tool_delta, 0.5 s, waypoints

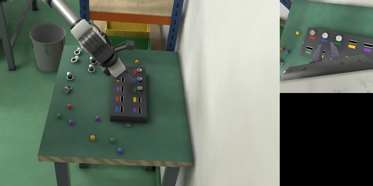R 27 840 959, 53 81 25, 43 0 -90, 26. Camera 1701, 6 69 72, 100 -8 0

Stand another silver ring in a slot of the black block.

R472420478526446434500
